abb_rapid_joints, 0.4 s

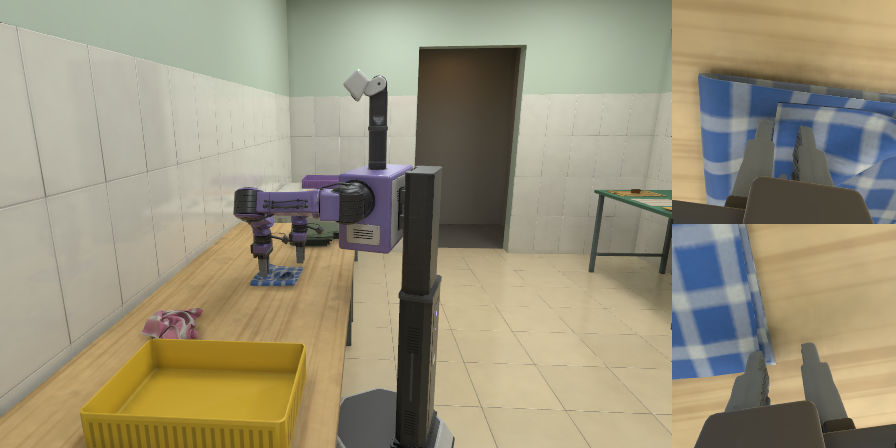R joints 64 50 97 115 -79 -103 80, 425 -159 35, 0 0 -100, 30 -95 0, 29. L joints 92 21 68 91 -67 -78 105, 488 33 35, 1 -4 -100, 22 -98 4, 19. Torso joints 734. Base. Camera -349 1407 616, 35 -90 -24, -93 -36 -1
T_ROB_R: MoveAbsJ [64.0,49.9,96.9,115.3,-78.6,-102.9,79.8], vmax, fine, tool0;
T_ROB_R: g_MoveTo 28.9;
T_ROB_L: MoveAbsJ [91.8,20.6,67.6,91.2,-66.7,-77.9,104.6], vmax, fine, tool0;
T_ROB_L: g_MoveTo 19.3;
Set_torso [734.1];
Set_base [0.0,0.0,0.0];

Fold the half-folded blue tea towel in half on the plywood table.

T_ROB_R: MoveAbsJ [65.8,50.2,97.0,117.2,-76.2,-104.7,82.1], vmax, fine, tool0;
T_ROB_L: MoveAbsJ [90.2,22.1,71.2,91.2,-65.8,-82.1,85.4], vmax, fine, tool0;
T_ROB_L: g_MoveTo 22.3;
